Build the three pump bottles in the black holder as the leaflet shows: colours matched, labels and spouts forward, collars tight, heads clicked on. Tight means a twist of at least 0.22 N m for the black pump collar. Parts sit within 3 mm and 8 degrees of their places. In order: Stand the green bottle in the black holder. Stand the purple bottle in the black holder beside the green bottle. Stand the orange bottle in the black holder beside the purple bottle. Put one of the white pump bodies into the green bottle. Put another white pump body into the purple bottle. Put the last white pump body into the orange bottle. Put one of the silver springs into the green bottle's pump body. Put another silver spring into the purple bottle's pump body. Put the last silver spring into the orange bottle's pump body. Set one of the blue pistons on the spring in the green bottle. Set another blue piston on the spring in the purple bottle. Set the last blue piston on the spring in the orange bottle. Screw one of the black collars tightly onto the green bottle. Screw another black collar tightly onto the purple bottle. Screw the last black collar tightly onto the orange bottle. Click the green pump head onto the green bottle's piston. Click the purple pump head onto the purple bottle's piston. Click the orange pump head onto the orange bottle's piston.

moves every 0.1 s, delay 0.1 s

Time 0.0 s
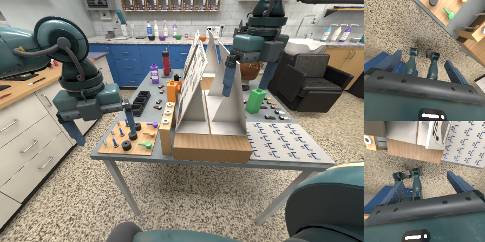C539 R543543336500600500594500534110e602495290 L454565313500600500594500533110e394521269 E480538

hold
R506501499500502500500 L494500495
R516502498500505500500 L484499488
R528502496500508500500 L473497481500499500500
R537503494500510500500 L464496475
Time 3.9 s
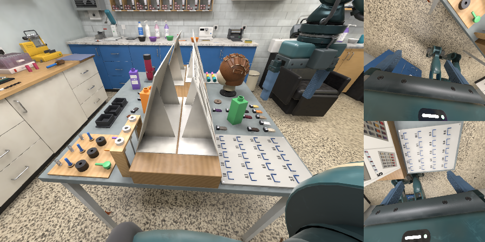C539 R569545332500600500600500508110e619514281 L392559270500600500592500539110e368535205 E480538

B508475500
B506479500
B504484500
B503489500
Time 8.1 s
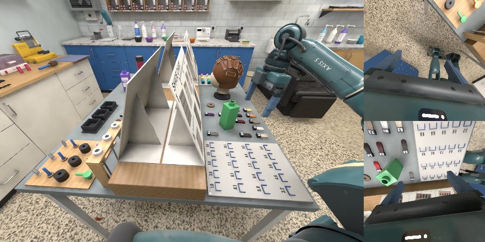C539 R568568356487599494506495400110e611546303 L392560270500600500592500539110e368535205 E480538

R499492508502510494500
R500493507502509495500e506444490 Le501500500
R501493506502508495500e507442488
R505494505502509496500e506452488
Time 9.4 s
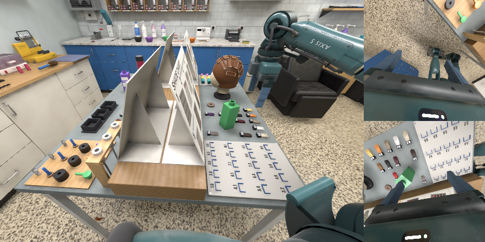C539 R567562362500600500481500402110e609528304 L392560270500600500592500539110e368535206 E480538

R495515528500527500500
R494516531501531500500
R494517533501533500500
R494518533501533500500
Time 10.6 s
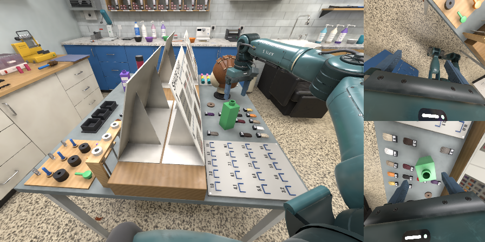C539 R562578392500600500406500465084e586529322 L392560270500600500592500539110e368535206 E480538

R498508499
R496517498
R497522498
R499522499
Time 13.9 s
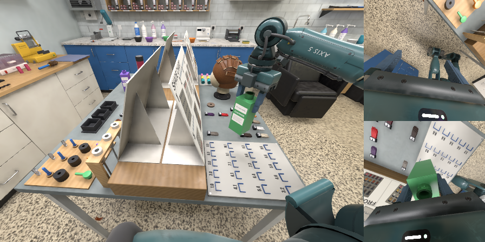C539 R556564349500600500563500422056e611530303 L392560270500600500592500539110e368535206 E480538

R496486463499453500500
R496485464499454500500e506498491
R496486467499457500500e505496492
R497489474498466500500
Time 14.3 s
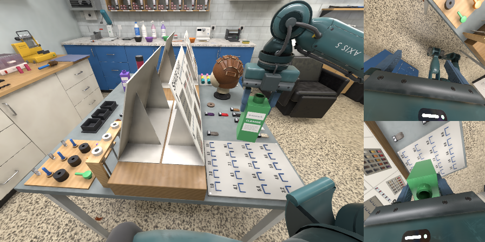C539 R555558333500600501598500480056e615530298 L392560270500600500592500539110e368535206 E480538

R498493482498477500500
R499497491499488500500
hold
hold
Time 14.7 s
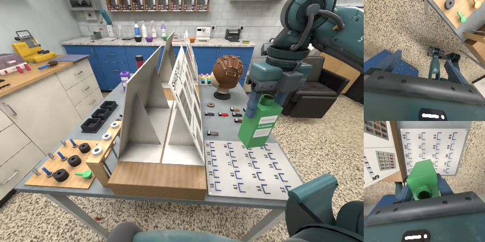C539 R554554325500600500599500517056e616530297 L392559270500600500592500539110e368535206 E480538

hold
E507500
E526501
E556503
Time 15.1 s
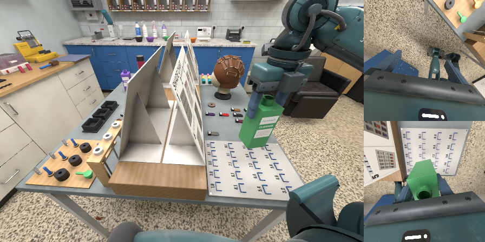C539 R555554324500600500599500516056e616530295 L393559272500600500593500538110e367535207 E481538

E589504
E619506
E640507
E652507
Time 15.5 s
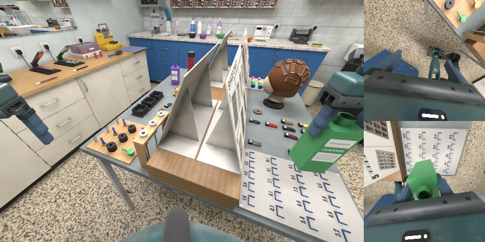C540 R587554297500600500597500477056e633529247 L417559309500600500600500500110e369534259 E503540

E653507
E643507
E623506
E594504
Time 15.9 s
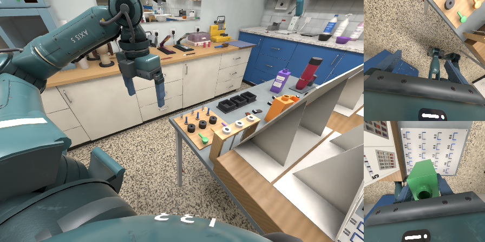C541 R610553232500600500565500424056e617529164 L481558343500600500580500440110e413534332 E540541

E559502
hold
hold
hold
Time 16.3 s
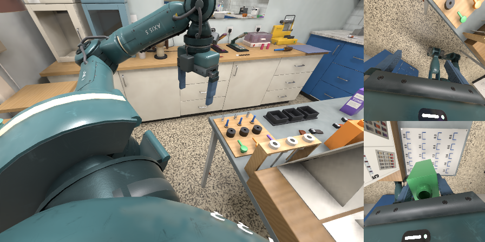C542 R607553204500600500543500410056e597529136 L511558344500600500562500422110e443534351 E555542

hold
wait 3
B499502499
B497507498
B494513497
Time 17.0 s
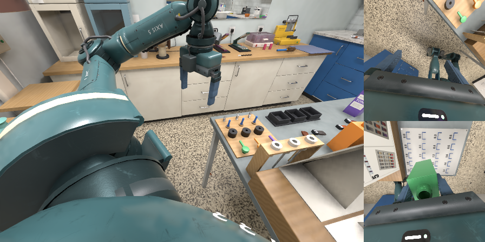C542 R607553203500600500542500409056e596529136 L512558344500600500562500421110e443534351 E555542

B491519495
B489523493
B488527492
B486531491
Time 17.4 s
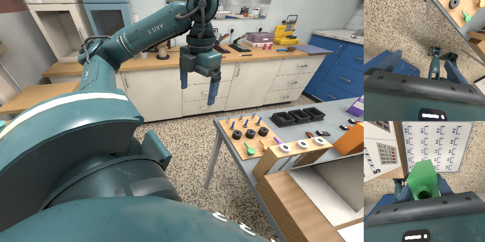C542 R607553203500600500542500409056e596529136 L512558344500600500562500421110e443534351 E555542

B485534491
B484536490
B483537490
B483537489
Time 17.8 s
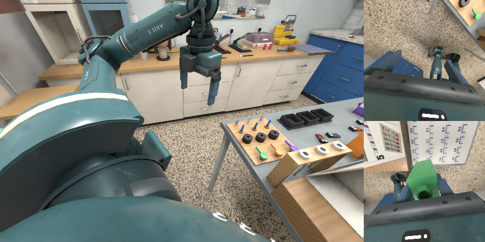C542 R607553203500600500542500409056e596529136 L512558344500600500562500421110e444534351 E555542

B484536490
B485533490
B486531491
B487528492
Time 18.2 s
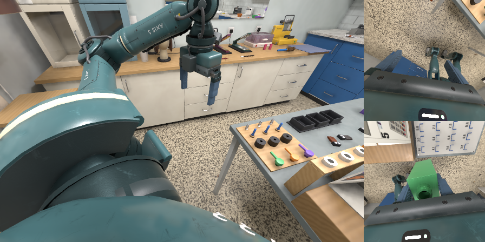C542 R607553203500600500542500409056e596529135 L512558344500600500562500421110e444534351 E555542

B489524494
B491518495
B494513496
B497507498
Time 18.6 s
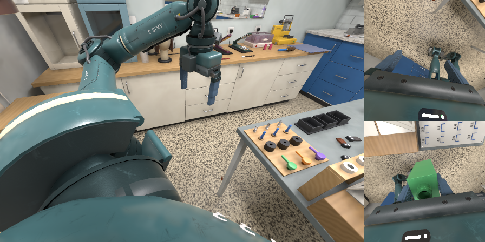C542 R607553203500600500542500409056e596529135 L512558344500600500562500421110e444534351 E555542

hold
hold
hold
hold
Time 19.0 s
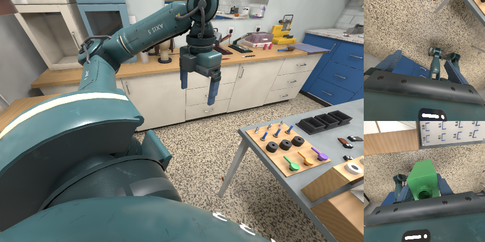C542 R607553203500600500542500409056e596529136 L512558344500600500562500421110e443534351 E555542

hold
hold
B500501499
B500502498
B500503497
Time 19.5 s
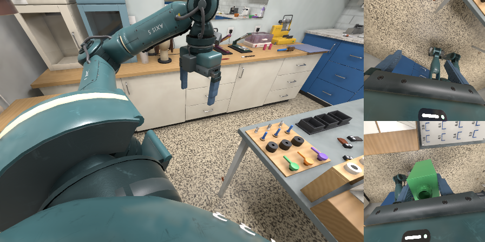C542 R607553203500600500542500409056e596529136 L512558344500600500562500421110e443534351 E555542

B500505496
B500506494
B500507493
B500508492
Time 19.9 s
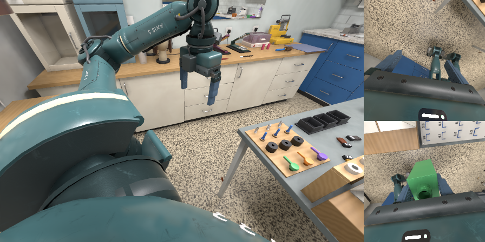C542 R607553203500600500542500409056e596529136 L512558344500600500562500421110e443534351 E555542

B500510491
B500511490
B500512489
B500513488
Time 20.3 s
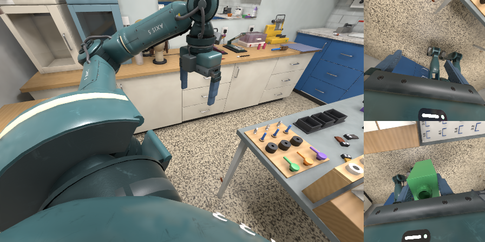C542 R607553203500600500542500409056e597529136 L512558344500600500562500421110e443534350 E555542

B499515486
B499516485
B500517484
B500518484
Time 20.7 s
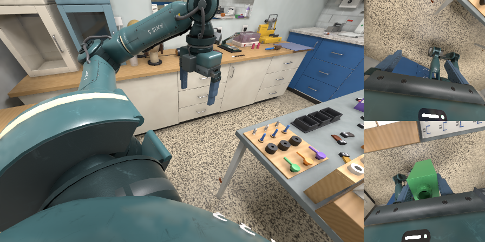C542 R607553203500600500542500409056e597529136 L512558344500600500562500421110e443534350 E555542

B500519482
B500520481
B500521480
B500523479
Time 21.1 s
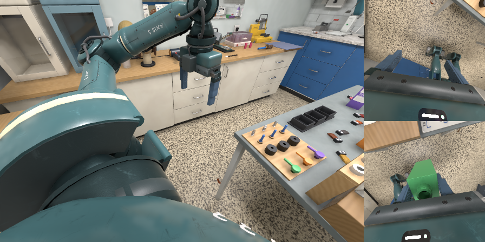C542 R607553203500600500542500409056e597529136 L512558344500600500562500421110e443534350 E555542

B500524478
B500525477
B500525477
B500526476
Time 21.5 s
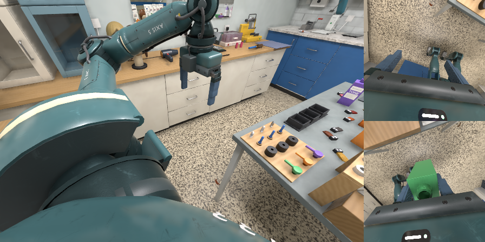C542 R607553203500600500542500409056e597529135 L512558344500600500562500421110e443534350 E555542

B500527474
B500529473
B500530473
B500531472
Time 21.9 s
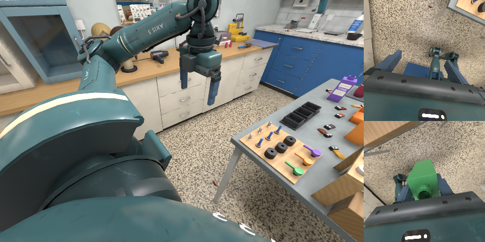C542 R607553203500600500542500409056e598529135 L512558344500600500562500421110e443534349 E555542

B500531471
B500532470
B500533469
B501533469
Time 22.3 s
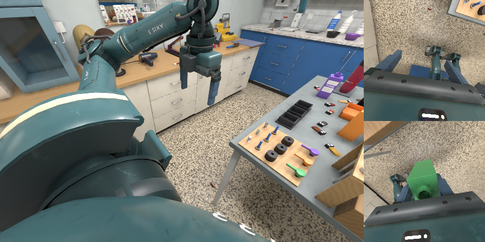C542 R607553203500600500542500409056e598529135 L512558344500600500562500421110e443534349 E555542

B501534468
B500535467
B500536467
B500536466
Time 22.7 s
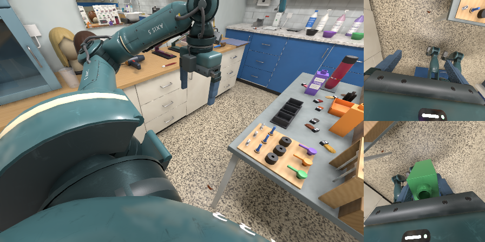C542 R607553203500600500542500409056e598529135 L512558344500600500562500421110e443534349 E555542

B501537465
B501538465
B500539465
B500539464
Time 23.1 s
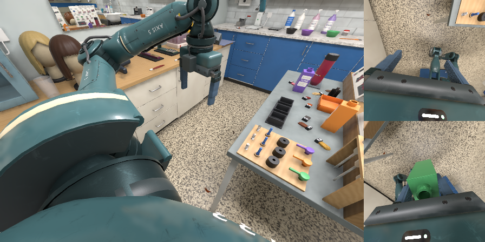C542 R607553203500600500542500409056e598529135 L512558344500600500562500421110e443534349 E555542

B500539463
B501539463
B501540463
B501541462
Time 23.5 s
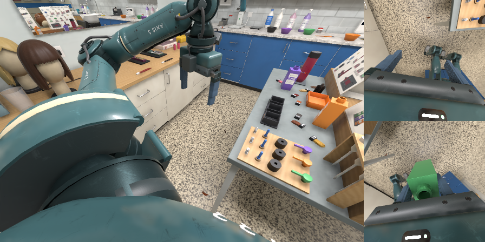C542 R607553203500600500542500409056e598529135 L512558344500600500562500421110e443534349 E555542

B500541462
B500541462
B500541461
B501542461
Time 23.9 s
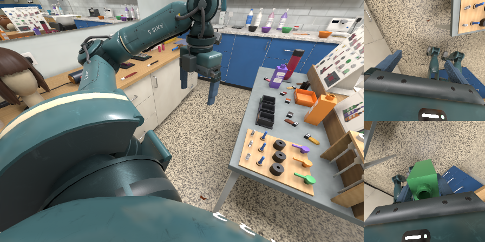C542 R607553203500600500542500409056e599529135 L512558344500600500562500421110e443534349 E555542

B501542461
B501542461
B500542461
B500542461
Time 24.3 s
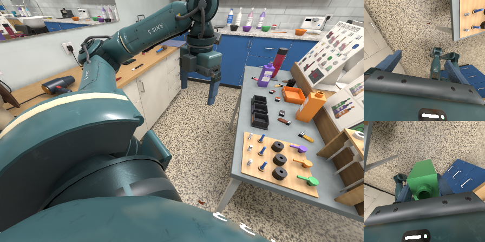C542 R607553203500600500542500409056e599529135 L512558344500600500562500421110e443534349 E555542

B501542461
B501542460
B501542460
B500542461
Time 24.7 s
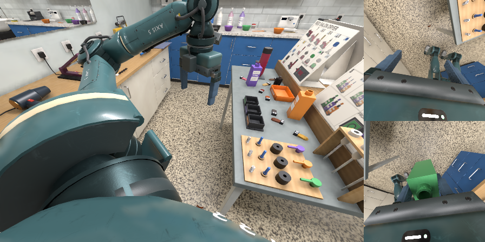C542 R607553203500600500542500409056e599529135 L512558344500600500562500421110e443534349 E555542

B500542461
B500542461
B501542461
B501542462
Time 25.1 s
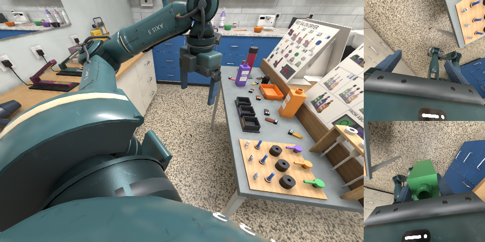C542 R607553203500600500542500409056e599529135 L512558344500600500562500421110e443534349 E555542

B501541462
B500541462
B500541462
B501540462
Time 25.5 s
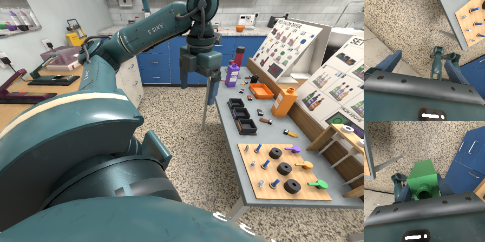C542 R607553203500600500542500409056e598529135 L512558344500600500562500421110e443534349 E555542

B501539463
B500539463
B500539464
B500539464
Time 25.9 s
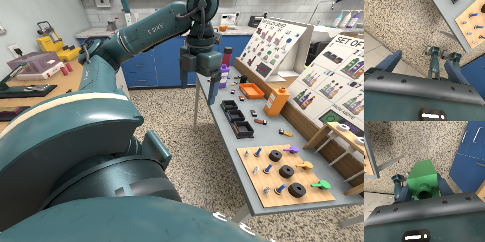C542 R607553203500600500542500409056e598529136 L512558344500600500562500421110e443534349 E555542

B501538465
B501537466
B500536466
B500536466
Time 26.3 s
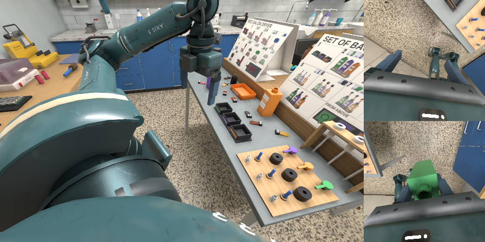C542 R607553203500600500542500409056e598529135 L512558344500600500562500421110e443534349 E555542

B500535467
B500535468
B500534469
B501533469
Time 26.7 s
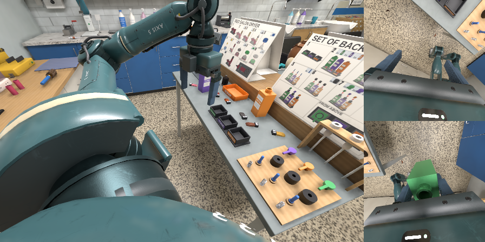C542 R607553203500600500542500409056e598529135 L512558344500600500562500421110e443534349 E555542

B501532470
B500531471
B500531472
B500530472
